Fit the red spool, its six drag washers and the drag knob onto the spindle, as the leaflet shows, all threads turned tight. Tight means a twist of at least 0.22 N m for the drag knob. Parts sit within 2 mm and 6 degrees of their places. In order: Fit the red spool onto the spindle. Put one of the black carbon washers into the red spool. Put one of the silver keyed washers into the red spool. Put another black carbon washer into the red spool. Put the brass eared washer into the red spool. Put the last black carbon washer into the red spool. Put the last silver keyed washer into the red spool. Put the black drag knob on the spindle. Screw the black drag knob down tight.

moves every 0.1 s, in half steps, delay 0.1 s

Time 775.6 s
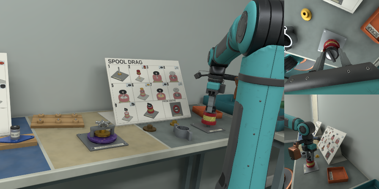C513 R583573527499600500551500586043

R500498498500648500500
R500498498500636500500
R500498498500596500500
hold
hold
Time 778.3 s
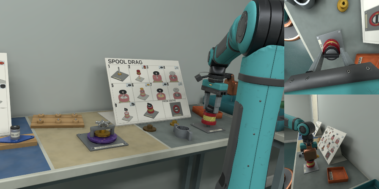C513 R583573527500600500443500582054

R500498498500354500500
R499498496502354500500
R499496496502354502500
R500496498502354502500
R500498498500354500500
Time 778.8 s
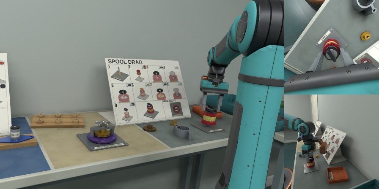C513 R583573527500600500400500492054

R500498498500354500500
R500498498500352500500
R500498498500352500500
R500498498500354500500
R500498498500354500500
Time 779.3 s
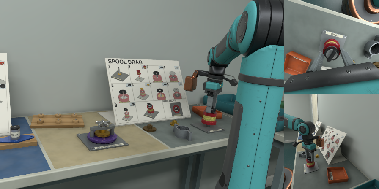C513 R583573527500600500458500409054

R500496498500354500500
R500496498500354500500
R500498498500354500500
R498498498500354500500
R498498498500354500500
